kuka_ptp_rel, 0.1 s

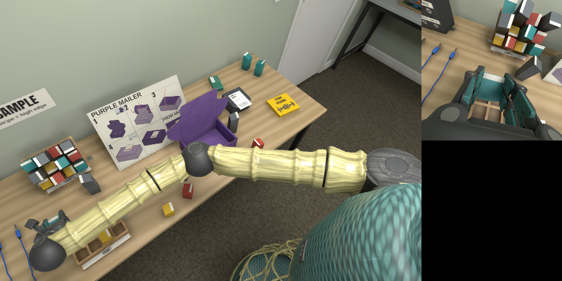R joints 74 -5 96 60 28 90 92, 952 197 156, 62 -33 -71, -47 -88 1, 39. Torso joints 742. Base. Camera 391 220 1053, 20 -52 -83, -91 -41 4

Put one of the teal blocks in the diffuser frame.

PTP_REL {A1 -0.35, A2 -0.07, A3 0.45, A4 -0.60, A5 0.85, A6 -0.41, A7 -0.52}
GRIP(29.9)
